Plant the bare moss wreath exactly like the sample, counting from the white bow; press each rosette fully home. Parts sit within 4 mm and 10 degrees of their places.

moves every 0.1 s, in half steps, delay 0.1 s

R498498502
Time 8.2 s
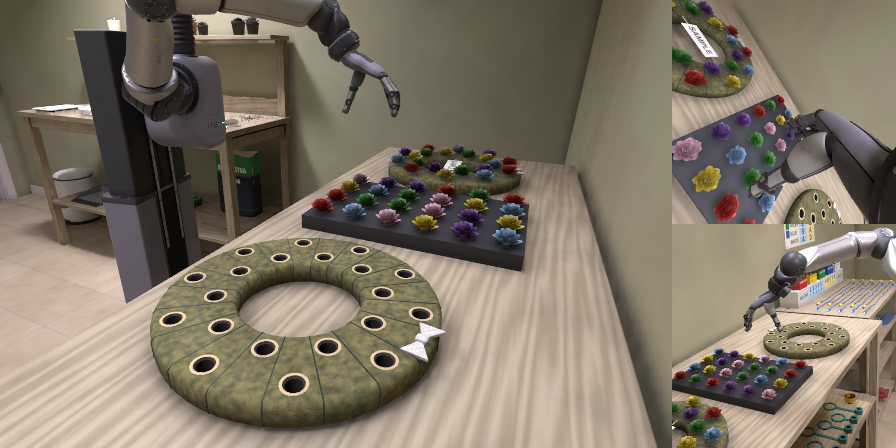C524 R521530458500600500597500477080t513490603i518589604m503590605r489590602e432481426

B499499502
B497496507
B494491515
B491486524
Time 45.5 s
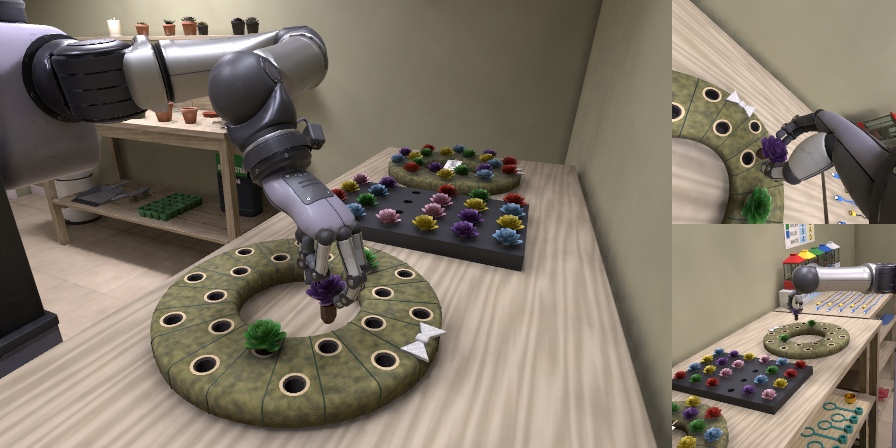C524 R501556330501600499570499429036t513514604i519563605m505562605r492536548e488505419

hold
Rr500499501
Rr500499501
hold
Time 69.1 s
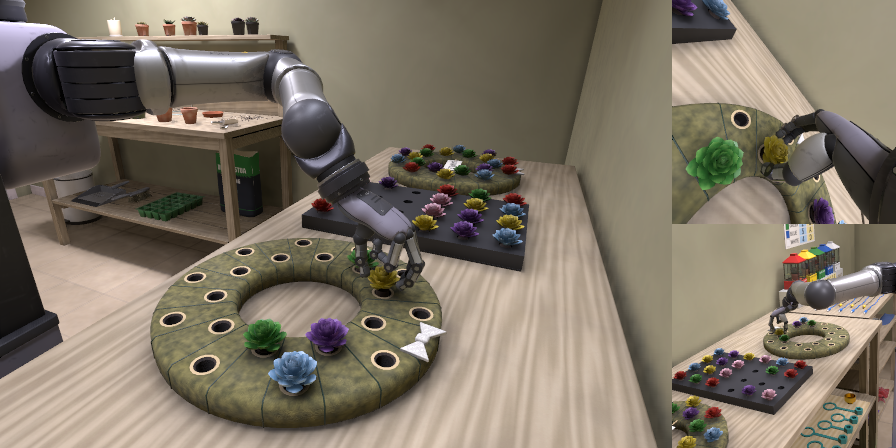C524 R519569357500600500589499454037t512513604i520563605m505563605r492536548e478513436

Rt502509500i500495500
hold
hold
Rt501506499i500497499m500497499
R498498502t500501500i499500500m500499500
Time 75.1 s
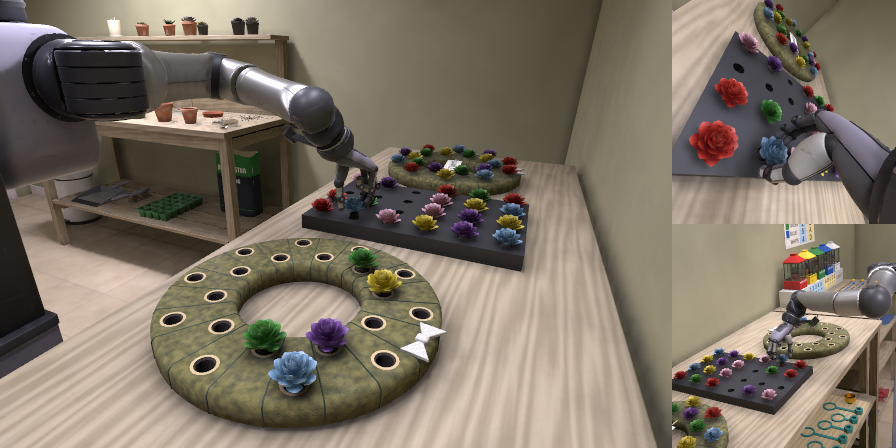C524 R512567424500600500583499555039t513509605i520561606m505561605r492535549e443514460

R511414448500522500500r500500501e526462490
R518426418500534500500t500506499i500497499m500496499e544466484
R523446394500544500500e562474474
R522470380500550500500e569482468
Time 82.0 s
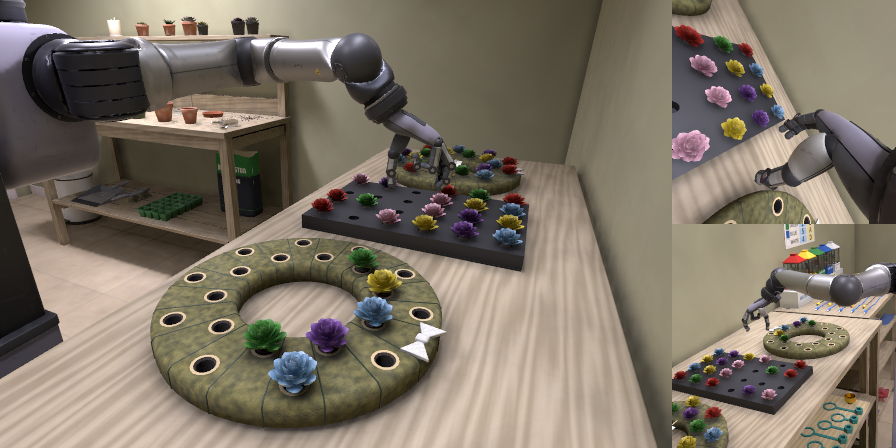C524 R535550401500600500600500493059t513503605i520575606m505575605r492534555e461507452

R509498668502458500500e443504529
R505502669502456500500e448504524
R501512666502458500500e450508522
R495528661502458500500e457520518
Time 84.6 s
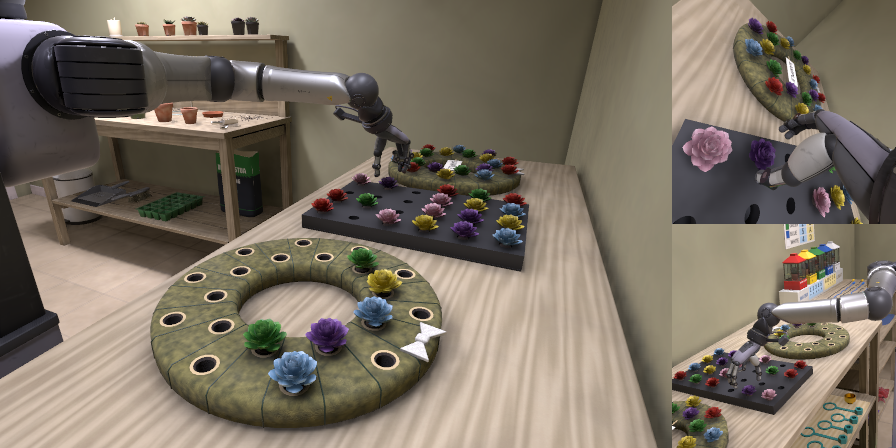C524 R535565470500600500586500552059t513503605i520575606m505575605r492534555e442516460

R492540500i500497500m500495500
R494524501t500504500i500496500m500495500
Rt500504500m500495500
Rt500504500i500496500m500495500
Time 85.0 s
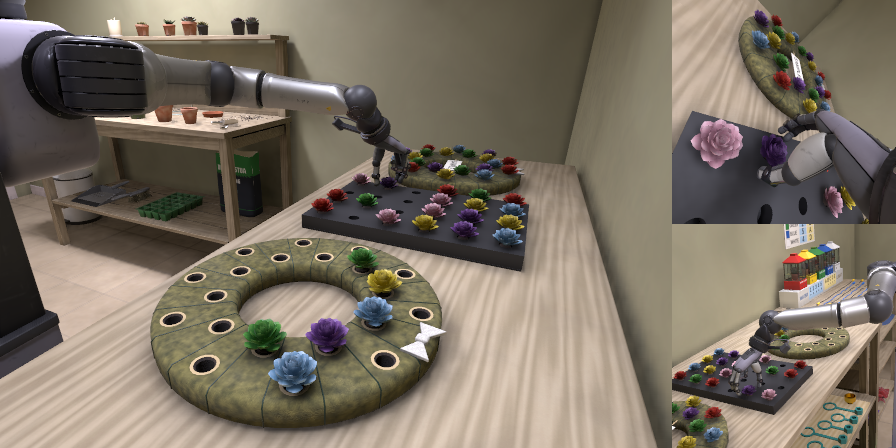C524 R534571470500600500586500551049t513508605i520571606m505569605r492534555e442518460

Rt500504500i500496500m500495500
Rt500499500i500495500m500501500
Ri500495500m500501500
R498494498i500495500
R498480498t500505499i500498499m500497499
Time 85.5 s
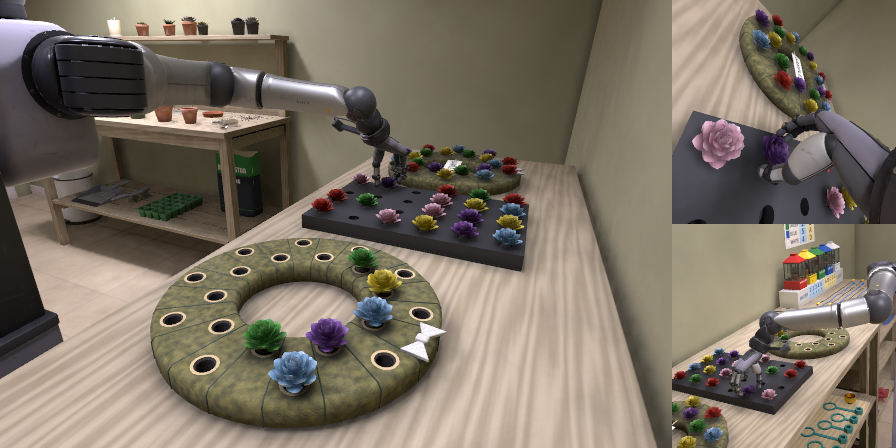C524 R534571471500600500586500552044t513509605i520566606m505567606r492534555e442518460

R497460497t500509499i500497499m500495499r500500498e498486502
R498434492502502500500i500498499e498476502
R498418480500508500500i499496500m500496500r500500497
R498408447500520500500
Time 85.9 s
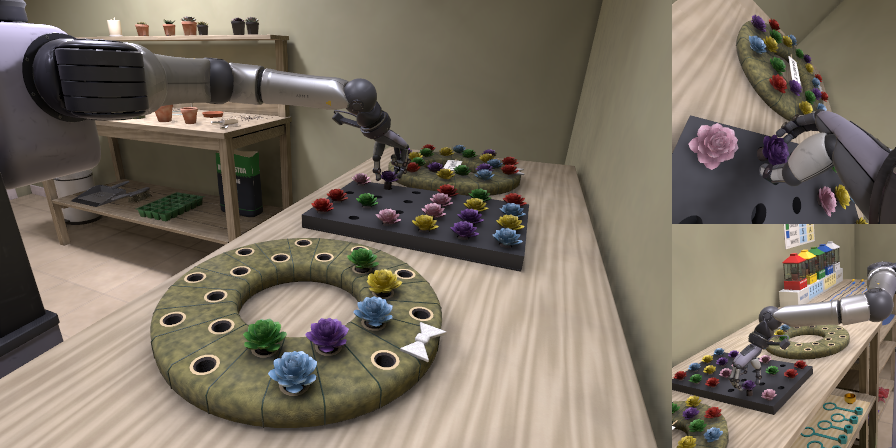C524 R534566470500600500586500551041t513511604i520565605m505565605r492534554e442516461

R497416413500534500500m500496499r500500498
R499438377500546500500r500500498e496476501
R499466359500554500500t500504500i500498499m500498499r500500498e505490497
R499486349500558500500t500505500m500498500r500501498e512504497
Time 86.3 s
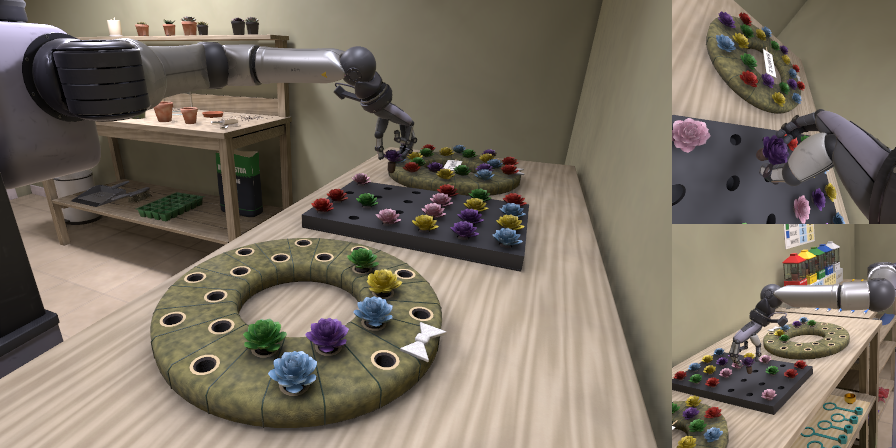C524 R534553461500600501592499540040t513511604i519564605m505564605r492534552e441509461

R496496345500558500500t501507500i500496500m500497500e523500493
R494496346498558500500t501508500i500496500m500496500e529502491
R492500346498558500500t500505500i500497500m500497499e538504487
R490498346498560500500t500505499m500497499e544502484
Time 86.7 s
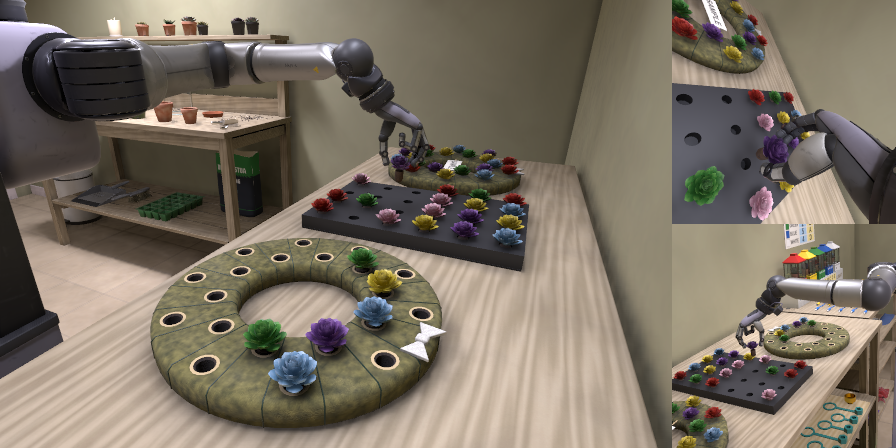C524 R534551432500600501600500503038t513512605i520563605m505564605r492535549e444509460

R488498347498560500500e549502481
R484502346500560500500e556502475
R482506348500558498500t500505500e561506470
R479514351500556498500e562516467
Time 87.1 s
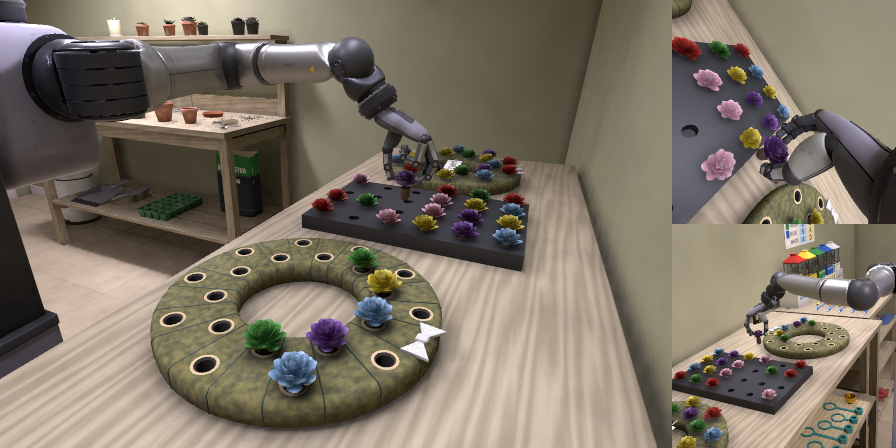C524 R533551405500600500595500468038t513512604i520563605m505563605r492535549e452510457

R478520359498554500500
R478518376498548500500
R481514398498540500500
R485508423500530500500e539512473
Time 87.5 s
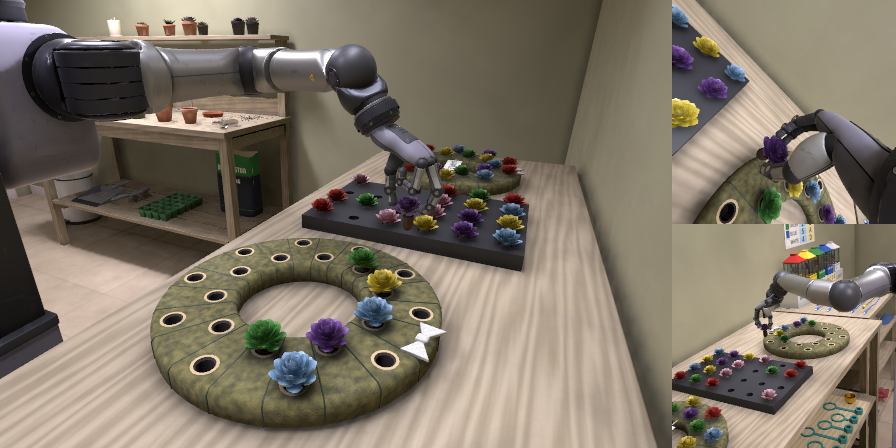C524 R530553383501600500581500442038t513513605i520563605m505563605r492535549e463512451

R488504445500522500500e530510477
R493504469
R495504487
R497504497
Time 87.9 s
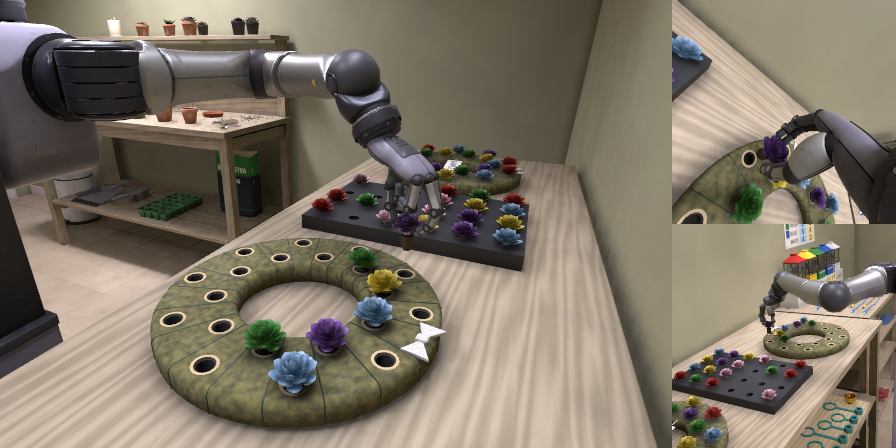C524 R528555369500600500569500428037t513513605i520563605m505563605r492535549e468513446

R498502500
hold
hold
hold
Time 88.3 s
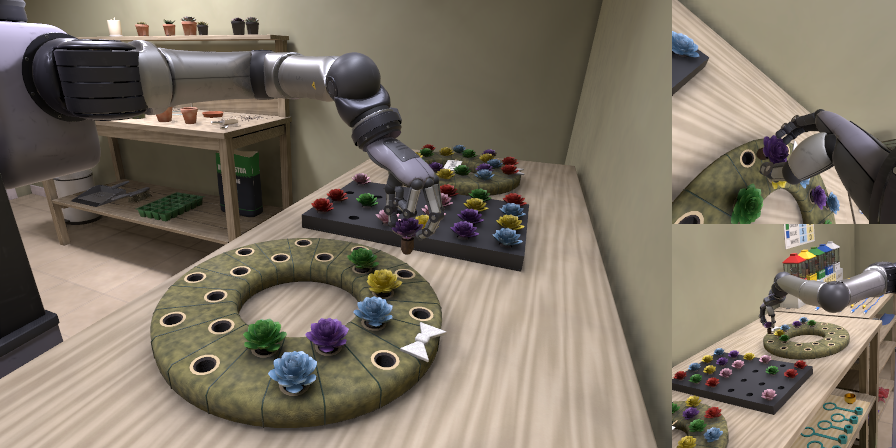C524 R528556369500600500569500427037t513513605i520563605m505563605r492535549e469513446

hold
hold
R498498502
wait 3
R498518500
R498536498
R498552498
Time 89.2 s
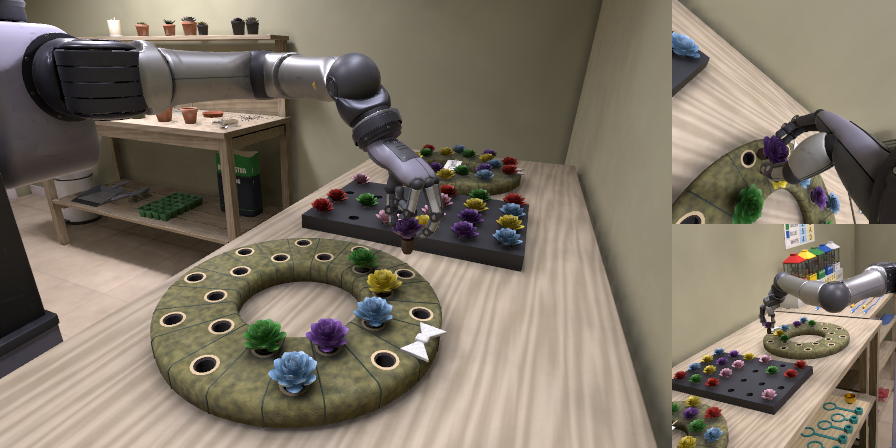C524 R528557369500600500569500428037t513513605i520563605m505563605r492535549e469513446

R498552498e500528500
R498548500e500532498
R498538500e500526498
R498526500
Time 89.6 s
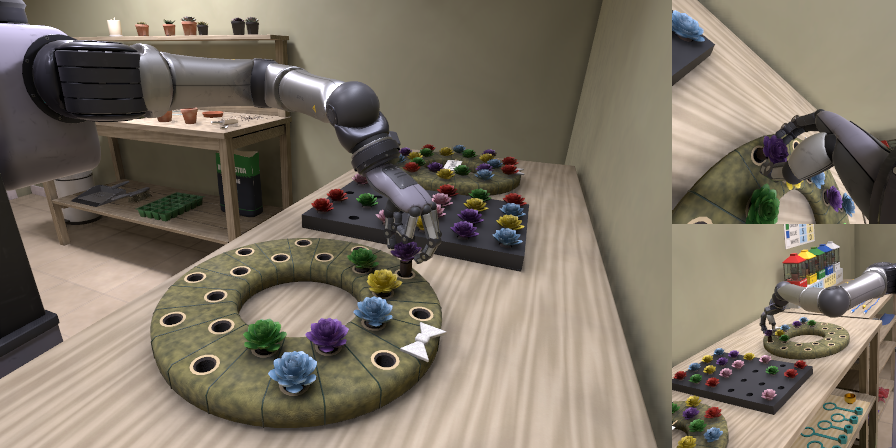C524 R528565369500600500569500427037t513513605i520563605m505563605r492535549e469518446

R496520501
hold
hold
hold
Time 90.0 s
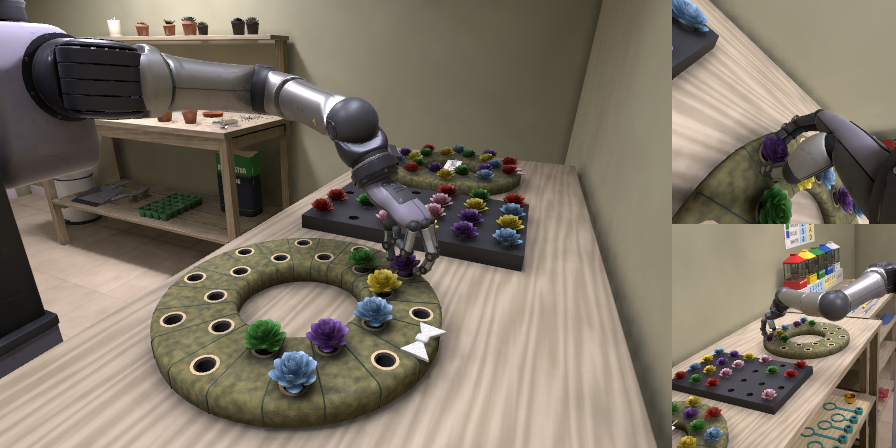C524 R528570369501600500569500428038t513512605i520563605m505563605r492535549e469520446

R498500498t501504500
R498498498t500502500i500499500m500499500
Rt499500500i500501500m500501500
R498496500t500499500i500502500m500502500
R498494500t500498500i500503500m500503500
R498490500t500497500i500504500m500504500
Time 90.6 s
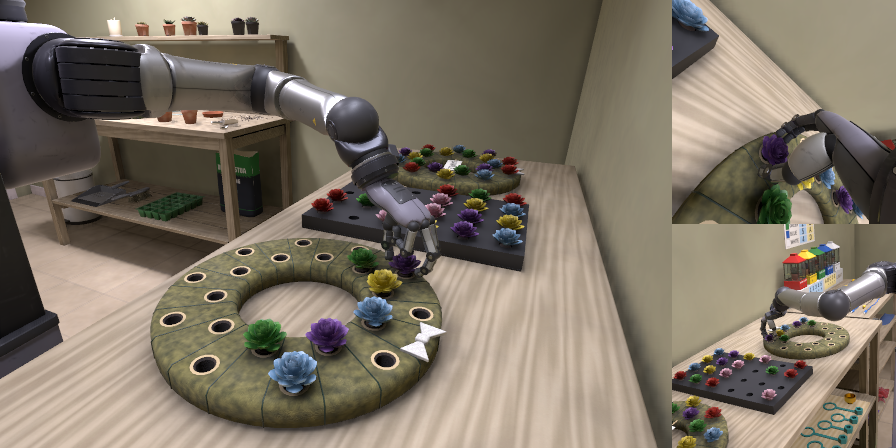C524 R528570369500600500569500428044t513509605i520566605m505566605r492535549e469520446

R498480500t499492500i500509500m500508500r500499503
R498468500t499495500m500507500r500499504
R497450507500496500500m500505500r500499505
R495438515500488500500e494472508
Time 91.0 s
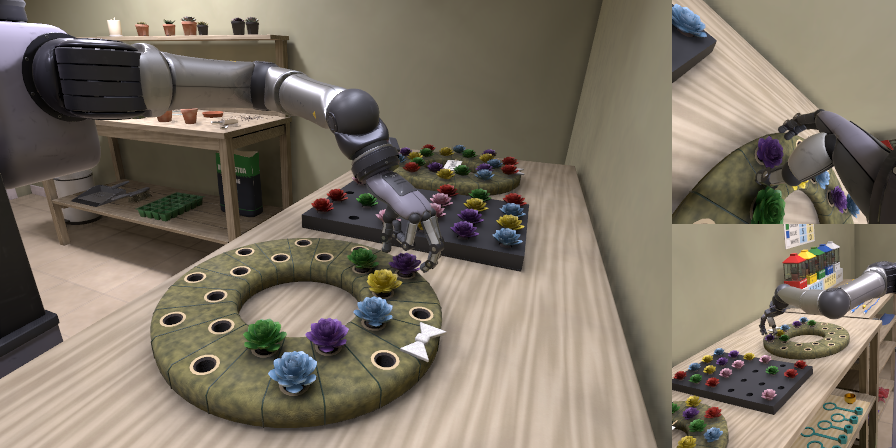C524 R528566369500600500569500428058t512503605i520574606m505574605r492534552e469518446

R495436532500476500500r500500502e487470513
R496444546500464500500e479474517
R495454561500454498500e470474523
R493468569500448498500e466478524
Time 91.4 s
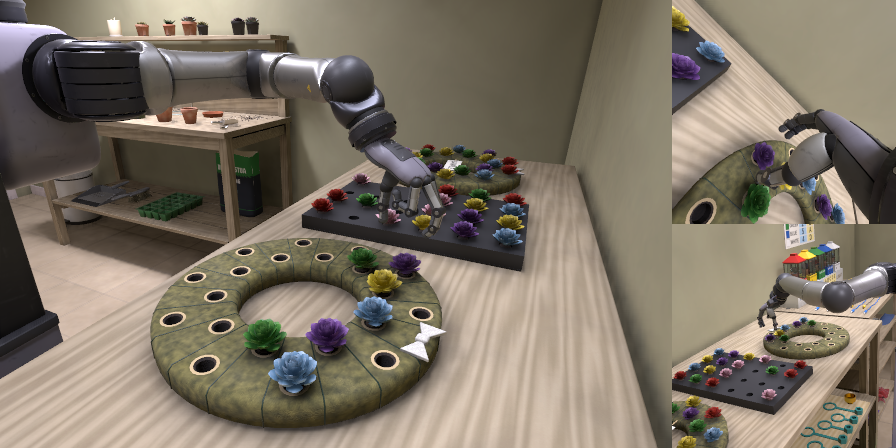C524 R527556375500600500579500439059t512503605i520575605m505575605r492534555e466513448

R490480572500444500500e466484524
R490488574500442500500e473488516
R488492574500442500500e474492514
R488496574500442500500
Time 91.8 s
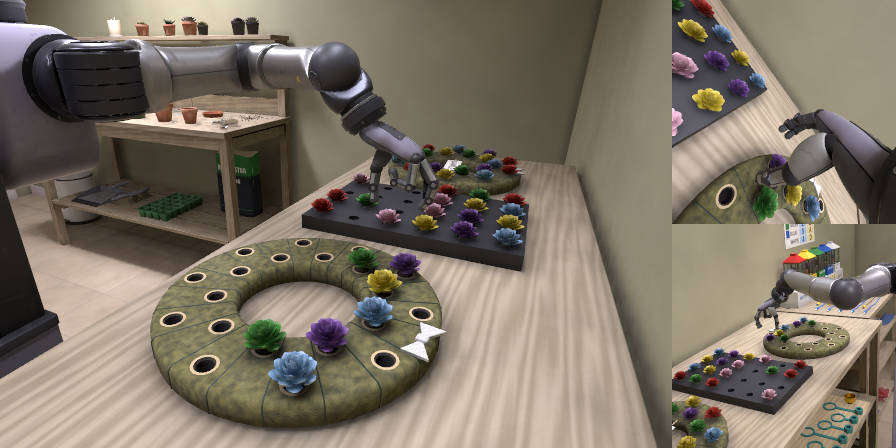C524 R526553387501600500595499468059t512503605i520575605m505575605r492534555e461510452

R484498573500442500500
R484498573500442500500
R481498572502442500500e480496511
R481498572502442500500
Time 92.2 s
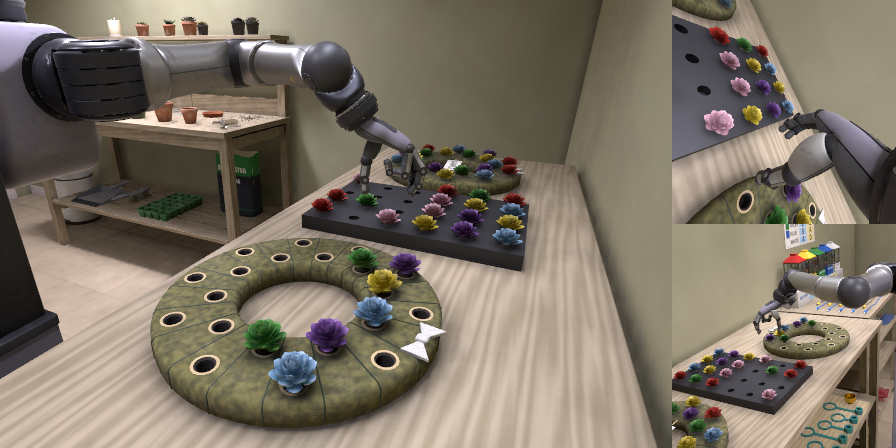C524 R524552400501600500600499502059t512503605i520575605m505575605r492534555e456508455

R479500572500442500500
R477500573500442500500
R475500571500442500500
R475502571500442502500e483502508
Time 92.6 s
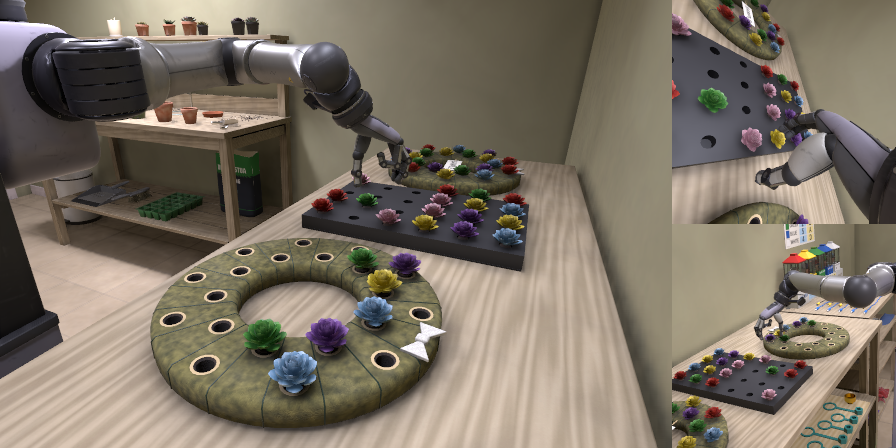C524 R521553412501600500593499536059t512503605i520575605m505575605r492534555e452508457

R473510570500442502500
R471518570500442502500
R468524569502442500500
R468528569502444500500
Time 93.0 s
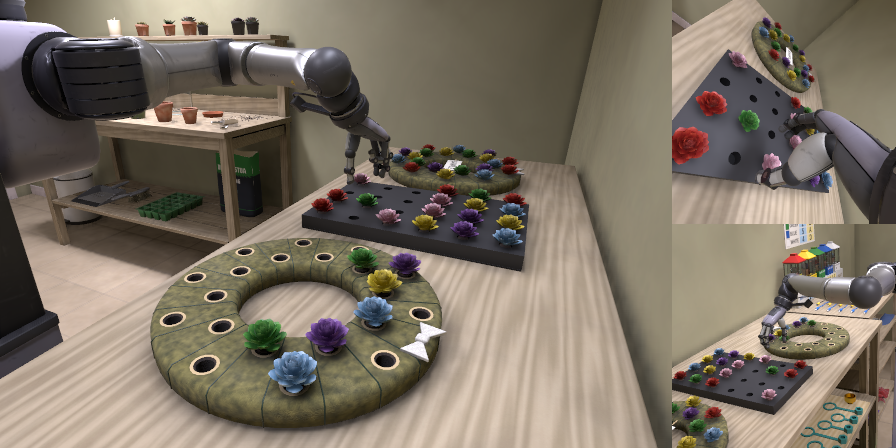C524 R516555425500600500575500566059t512503605i520575605m505575605r492534555e449508458

R468532567502442500500e483522508
R466534565500444500500e483522506
R465530563500444500500e483502506
R465526561500448500500e484476504
